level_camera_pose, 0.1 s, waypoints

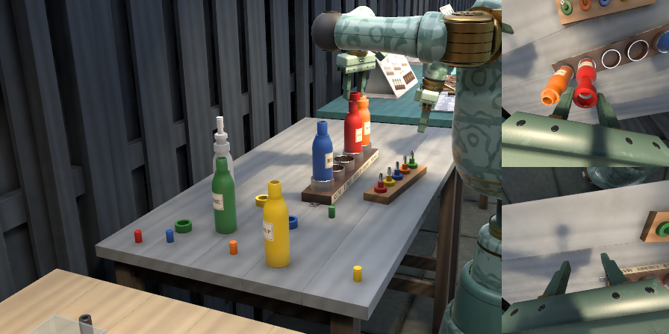R 523 494 1772, -18 98 6, -38 -1 -93, 57. L 285 358 1677, -6 99 12, -86 1 -51, 41. Base. Camera 593, -2 32 95, 100 5 0
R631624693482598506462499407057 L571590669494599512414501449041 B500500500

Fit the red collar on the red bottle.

R631623693483598507461499408057 L571596670495599511414501449031 B500500499
